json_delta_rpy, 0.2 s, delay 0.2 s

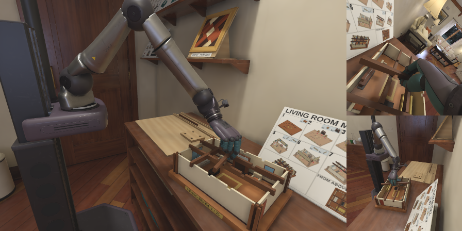R 510 -400 132, 3 -12 -99, 13 -98 12, 0, tips 16 44 123, 24 52 125, 6 50 125, -10 43 56, -22 42 51. Base. Camera 71 -766 460, 46 83 -32, 88 -48 2

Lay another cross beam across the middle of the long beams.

{"arm": {"position": {"x": -0.3, "y": 0.2, "z": -4.2}, "rotation": {"roll": -2.5, "pitch": 0.3, "yaw": -2.7}}}
